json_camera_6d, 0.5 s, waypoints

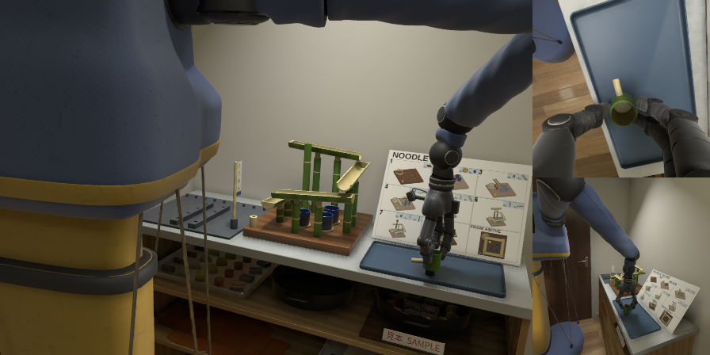R 435 199 1221, -4 97 24, 68 -15 72, 33, tips 0 -27 176, 15 27 178, -15 28 178. Base. Camera 1341, 3 -97 -24
{"arm": {"position": [0.435, 0.199, 1.221], "rotation": [-0.733, -0.192, 0.653, 0.680, -0.153, 0.717], "gripper": 0.033, "thumb": [0.000, -0.027, 0.176], "index": [0.015, 0.027, 0.178], "middle": [-0.015, 0.028, 0.178]}, "base": [0.000, 0.000, 0.000]}

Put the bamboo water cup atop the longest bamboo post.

{"arm": {"position": [0.435, 0.175, 1.215], "rotation": [-0.742, -0.192, 0.643, 0.670, -0.156, 0.726], "gripper": 0.018, "thumb": [0.000, -0.010, 0.170], "index": [0.015, 0.013, 0.174], "middle": [-0.015, 0.015, 0.174]}, "base": [0.000, 0.000, -0.001]}
